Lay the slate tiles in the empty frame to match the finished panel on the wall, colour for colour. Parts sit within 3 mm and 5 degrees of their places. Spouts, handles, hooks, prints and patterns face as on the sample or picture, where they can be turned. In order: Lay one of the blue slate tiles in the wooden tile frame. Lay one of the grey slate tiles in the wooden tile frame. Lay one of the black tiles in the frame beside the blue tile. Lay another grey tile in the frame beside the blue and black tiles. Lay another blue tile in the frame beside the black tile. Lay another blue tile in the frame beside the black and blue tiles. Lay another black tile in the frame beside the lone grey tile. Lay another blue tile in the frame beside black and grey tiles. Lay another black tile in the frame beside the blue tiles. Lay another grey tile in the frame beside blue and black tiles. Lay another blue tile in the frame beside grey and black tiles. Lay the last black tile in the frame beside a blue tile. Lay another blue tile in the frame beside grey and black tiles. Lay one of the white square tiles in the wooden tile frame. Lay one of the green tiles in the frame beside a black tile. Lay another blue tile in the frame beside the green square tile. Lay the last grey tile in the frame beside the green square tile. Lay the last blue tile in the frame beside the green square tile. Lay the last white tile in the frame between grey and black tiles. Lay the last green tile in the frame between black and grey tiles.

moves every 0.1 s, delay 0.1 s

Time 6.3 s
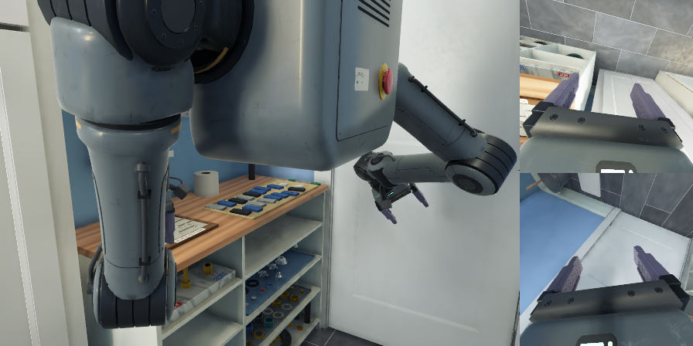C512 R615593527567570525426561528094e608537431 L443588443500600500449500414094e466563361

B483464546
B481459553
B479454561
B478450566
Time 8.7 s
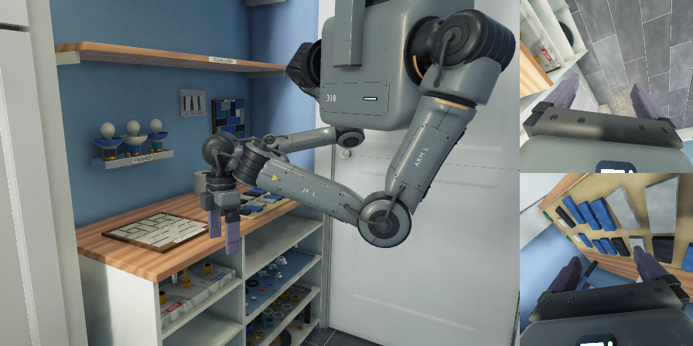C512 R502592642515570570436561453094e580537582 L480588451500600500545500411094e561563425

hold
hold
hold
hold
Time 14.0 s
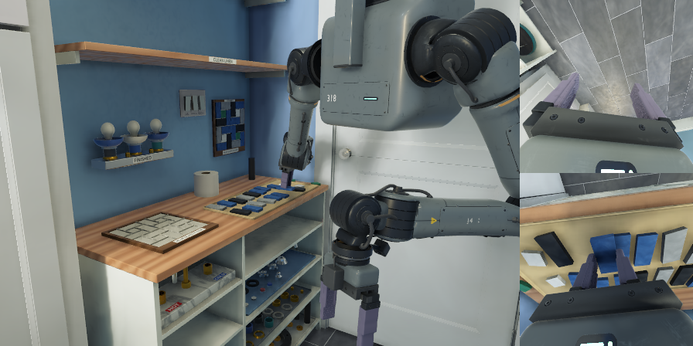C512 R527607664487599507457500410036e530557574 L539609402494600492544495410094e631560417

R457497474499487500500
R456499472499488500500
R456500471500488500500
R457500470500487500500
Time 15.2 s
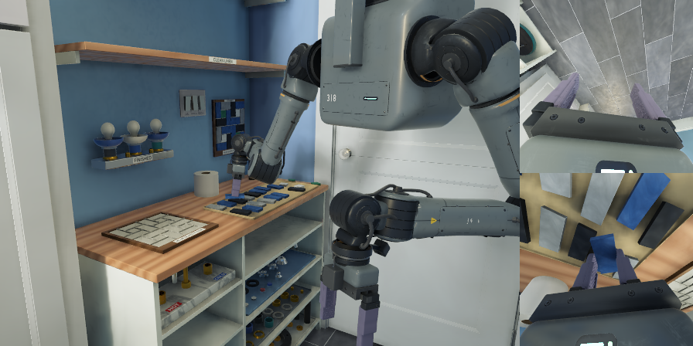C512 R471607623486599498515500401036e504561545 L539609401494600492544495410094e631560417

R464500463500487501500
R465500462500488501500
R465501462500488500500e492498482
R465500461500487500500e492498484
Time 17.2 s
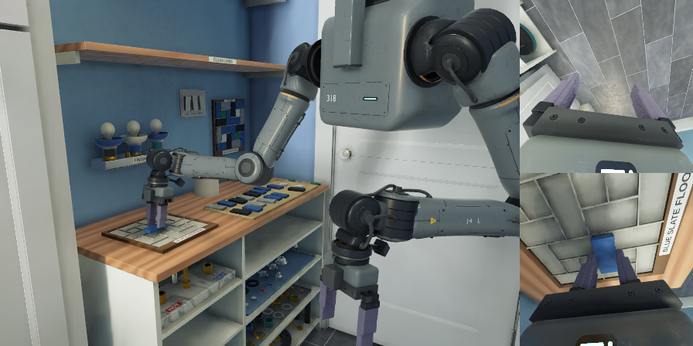C512 R415612546492599488585500447036e497560529 L539608402494600492543495410094e631560417

hold
hold
hold
R498501499500499500500
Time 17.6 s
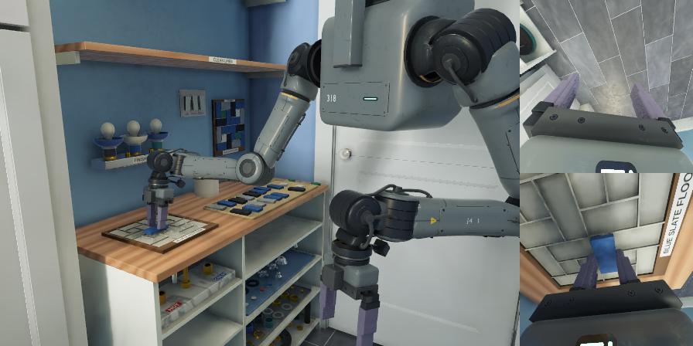C512 R415612546492599488585500447036e498560529 L539608402494600492544495410094e631560417

R496502498
R497502499499499500500
R499502499e497498504
R500504500500500500500e499499507
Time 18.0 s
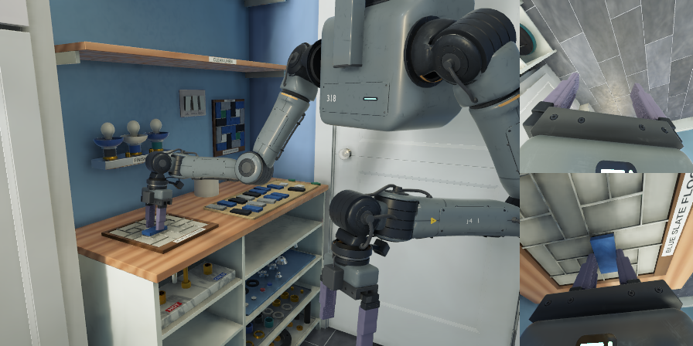C512 R414613546492599487585500448036e497560530 L539608402494600492544495410094e631560417

R500506501
hold
hold
hold
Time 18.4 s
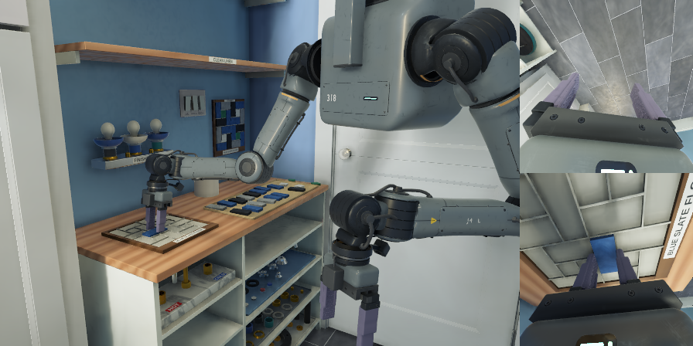C512 R414615546492599487585500448036e497559533 L539609402494600492544495410094e631560418

R500501499500500500510
R500501499500500500509
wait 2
R500500500
hold
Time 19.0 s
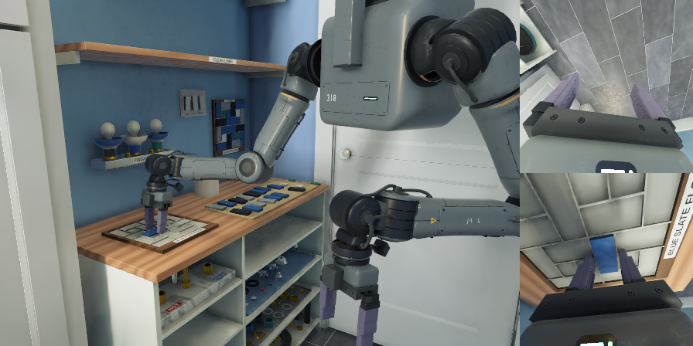C512 R414615546493599487585500448045e497559533 L539609401494600492544495410094e631560417

hold
R500500500
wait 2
R500494500
R500489501
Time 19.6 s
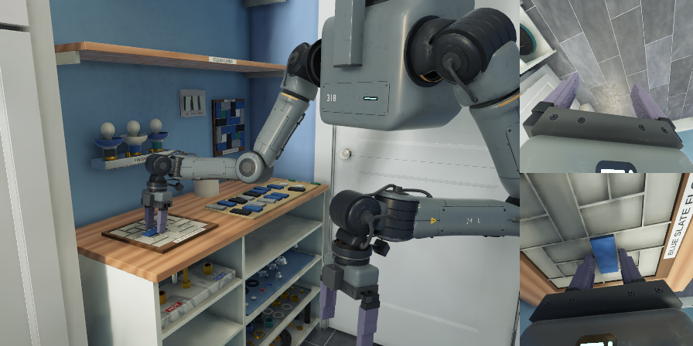C512 R414615546492599487585500448045e497559532 L539609402494600492544495410094e631560417

R504489506500504500500
R509491513500508500500
R517494522500511500500
R523495531500513500500
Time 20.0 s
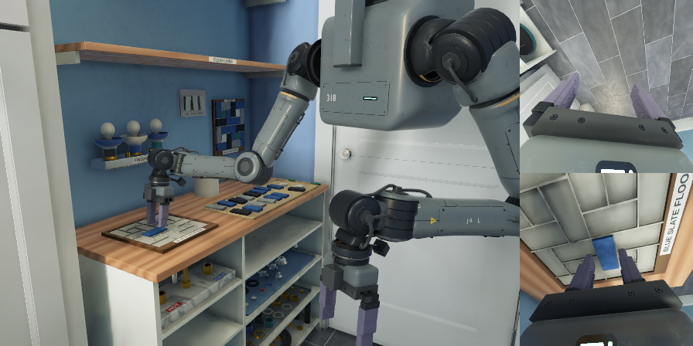C512 R416610549491599487582500443045e497559528 L539608401494600492544495410094e631560417

R529497537500514500500
R533499540500515499500
R534500541500515499500
R534500542501514500500
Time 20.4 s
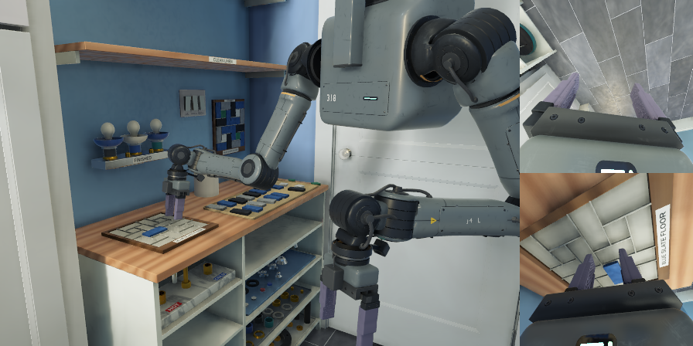C512 R430609566489599489566499425045e502561524 L539608401494600492543495410094e631560418

R535500541501514500500
R535500540500515500500
R535500539500515500500
R536500539501514499500
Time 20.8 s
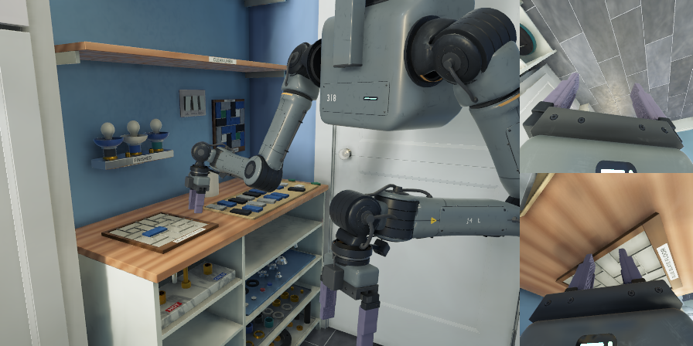C512 R444609582486599492550500413045e504562524 L539609401494600492543495410094e631560418

R537500539501514499500
R538500538500515500500
R539500538500515500500
R539500537500514499500
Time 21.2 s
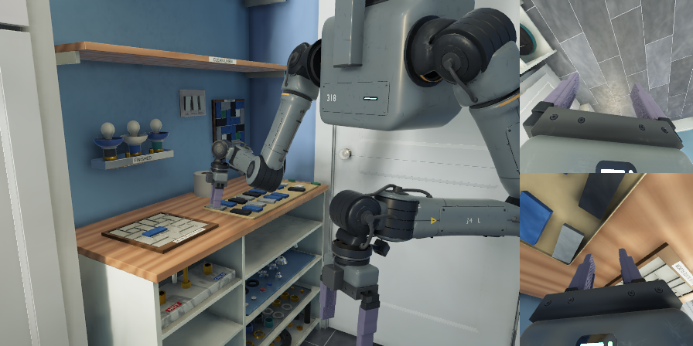C512 R463609601485599496527500404045e505563529 L539608402494600492543495410094e631560418

R539499537500514499500
R539499536501514500500
R540500535501515500500
R542500534500515500500
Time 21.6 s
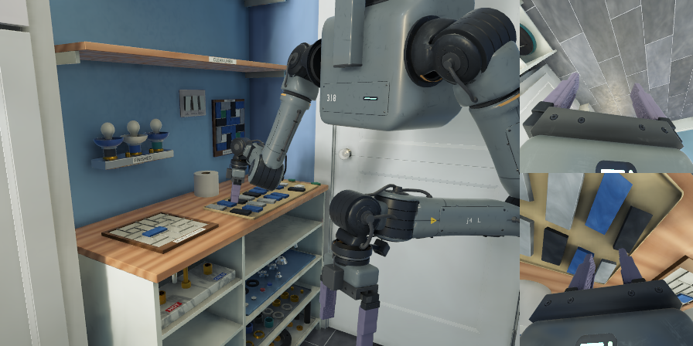C512 R480609617485599499505500400045e507564537 L539608402494600492543495410094e631560418

R542500534500514499500
R541500533500514499500
R538500530500515500500
R533501525501514500500e512500519
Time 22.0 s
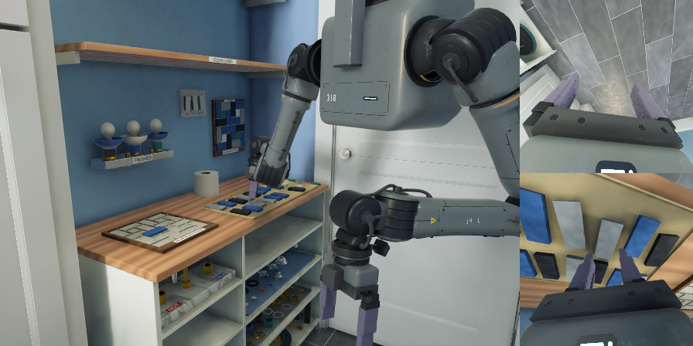C512 R496609630485599502486499401045e511564545 L539608402494600492543495410094e631560418

R525501518501512499500
R517501512500509499500
R509505506500505500500
R503507502
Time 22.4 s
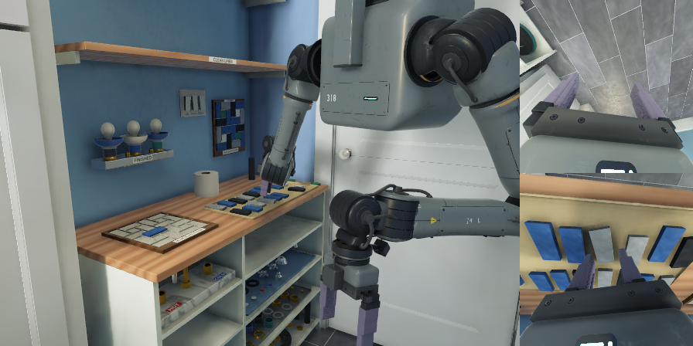C512 R508609639486599505467500406045e516564552 L539609402494600492544495410094e631560418

hold
hold
R499500500
hold
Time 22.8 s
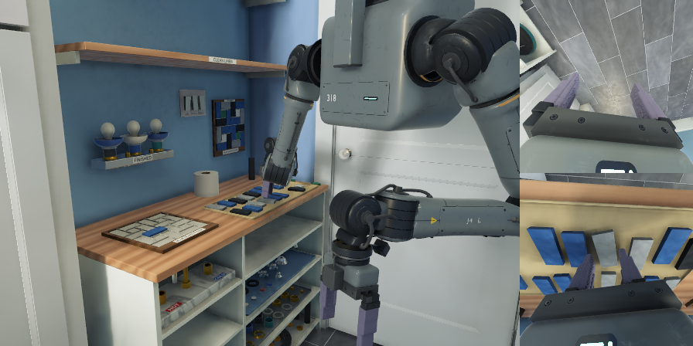C512 R509611639486599505466500406045e517564551 L539608402494600492544495410094e631560417

R500501500
R499505500
R499510499
R500511499
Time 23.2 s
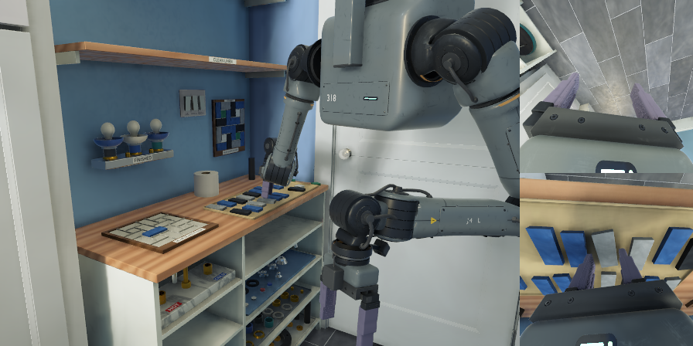C512 R508612639486599505466500406045e518565551 L539608402494600492544495410094e631560417

R500509500
R500505500
R500502500
hold
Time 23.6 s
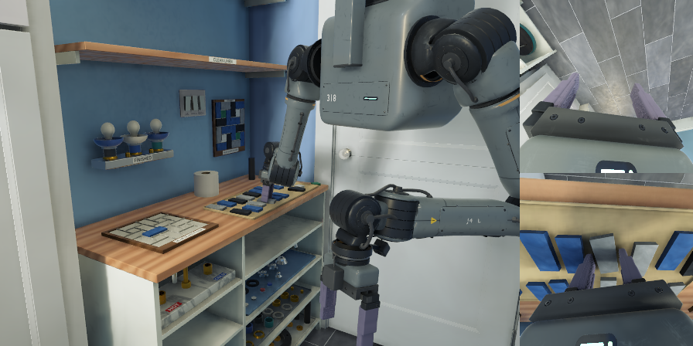C512 R508616639486599505466500406045e521565551 L539609402494600492543495410094e631560417

R500500500500500500460
R500500500500500500460
R500500500500500500460
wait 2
R500500500500500500463
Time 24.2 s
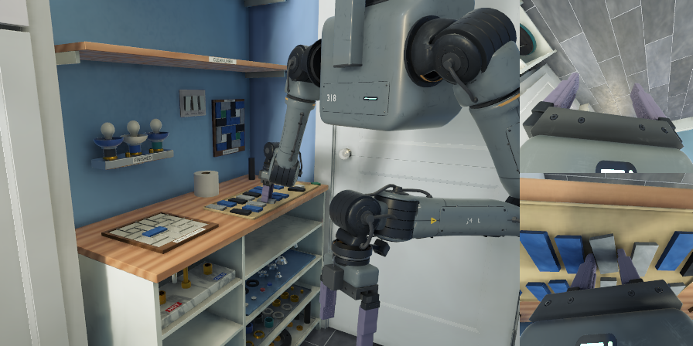C512 R508616639486599505466500406036e521565551 L539608401494600492544495410094e631560417

hold
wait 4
R500492500
R498484500
R491483501
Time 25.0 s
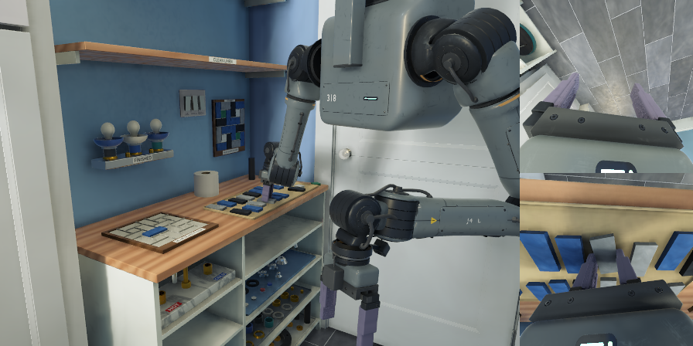C512 R508614639486599505466500406036e518565551 L539608401494600492544495410094e631560417

R483486501500501500500
R472490500500502500500
R462492498500503500500
R453495496500503500500
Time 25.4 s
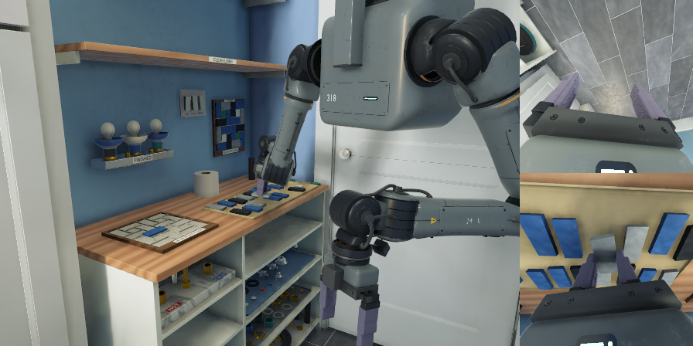C512 R499608639486599505464500407036e515564551 L539609401494600492544495410094e631560417

R448497493500502500500
R447498490500502500500
R447499487500503501500
R448500483500503501500
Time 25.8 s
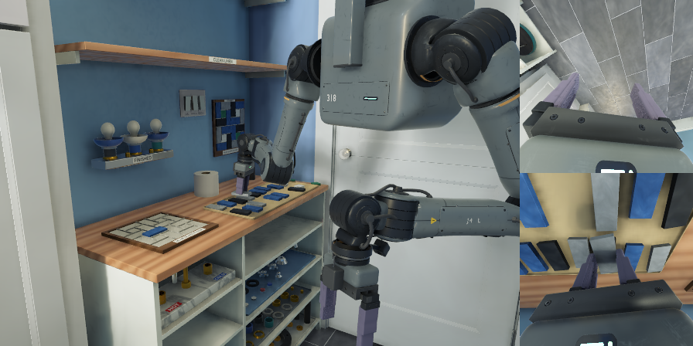C512 R476607636487599506461500408036e515564552 L539608402494600492543495410094e631560417

R449500479500503501500
R451500475500503501500
R453499472500502501500
R457499468500502500500
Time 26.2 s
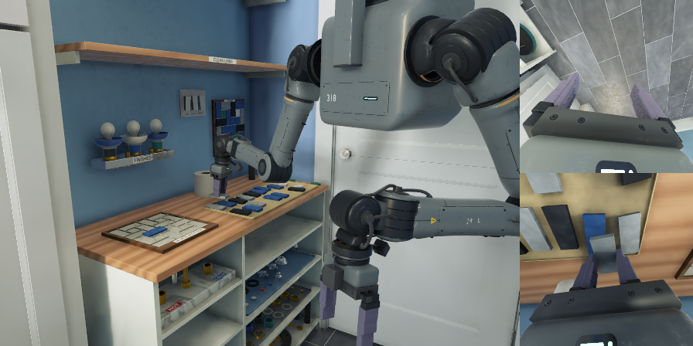C512 R454607626487599507456500410036e513563551 L539608402494600492544495410094e631560417

R459500465500503500500
R461500462499503501500
R464500459499502501500
R467501456500502500500
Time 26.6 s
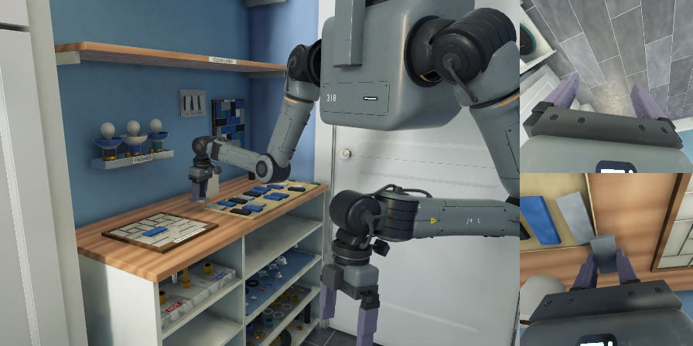C512 R438607612487599507453500412036e511563549 L539609402494600492544495410094e631560417

R470502455500503500500
R475503458500503500500
R480505463500502500500
R486507473500502501500
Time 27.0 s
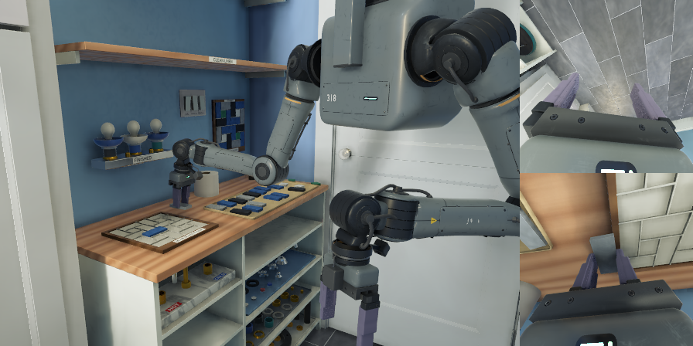C512 R423608591488599508449501414036e510563546 L539608401494599492544495410094e631560417

R491508482
R496509491
R499508497
R500504500
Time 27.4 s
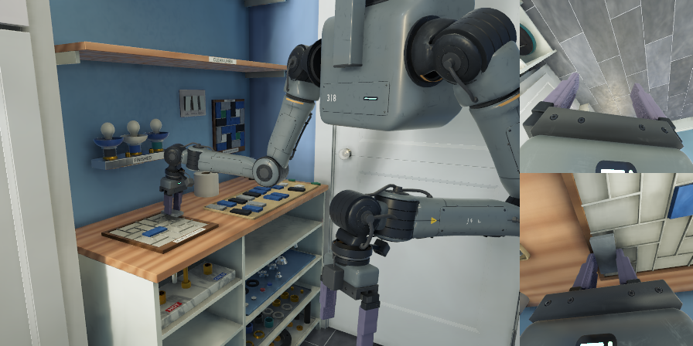C512 R420612584487599508448500415036e510564545 L539608401494600492543495410094e631560417

hold
hold
R499501500499501499500
R499504501
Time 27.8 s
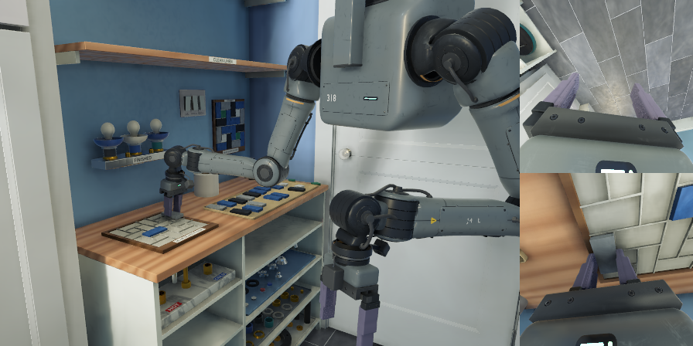C512 R420613584487599508448500415036e510564545 L539608401494600492544495410094e631560417

R499505501500500500500
R500506501
R501504500
hold
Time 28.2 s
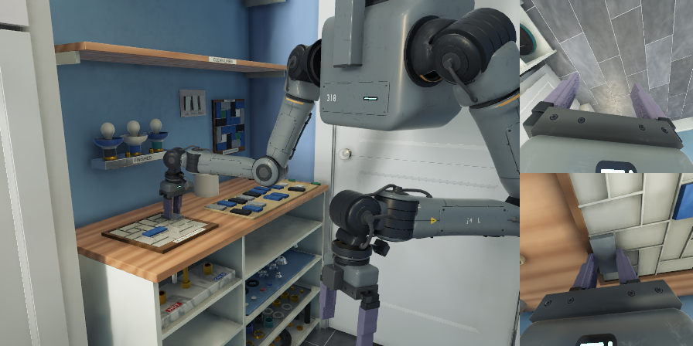C512 R420615584488599507447500415036e510564546 L539609402494600492543495410094e631560418

hold
R499500500500500500510
R499500500500500500509
hold
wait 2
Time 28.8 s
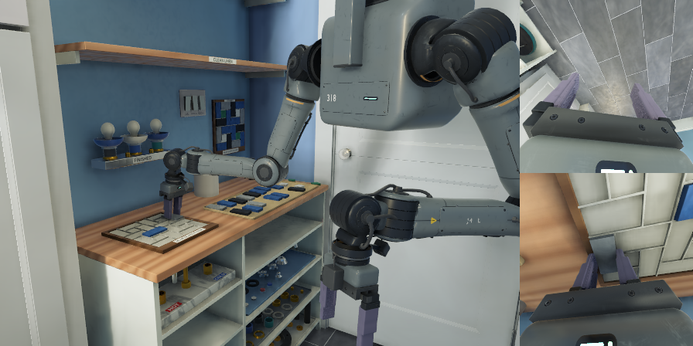C512 R420615584488599508447500415044e510563546 L539609402494600492544495410094e631560417

hold
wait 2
R500495500
R501489501
R505488505
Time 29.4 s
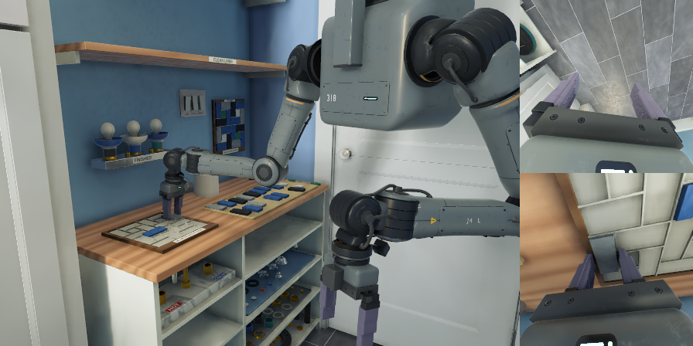C512 R420614584488599508447500415045e510563546 L539608401494600492544495410094e631560417

R511491511
R519494519
R525496525
R529497531
